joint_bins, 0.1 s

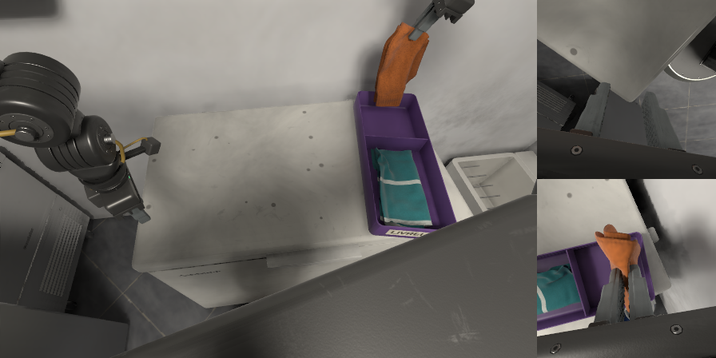R joints 121 52 -132 54 -69 38 30, 603 -579 1148, 27 22 -94, 89 -43 15, 7. L joints 103 20 -111 121 -69 2 111, 433 144 1002, 0 0 -100, -98 -22 0, 36. Torso joints 810. Base. Camera 116 -24 1492, 51 -18 -84, -34 -94 0

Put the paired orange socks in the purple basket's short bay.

124 125 121 115 130 140 121 15 128 128 128 128 128 128 128 84 128 128 128 128
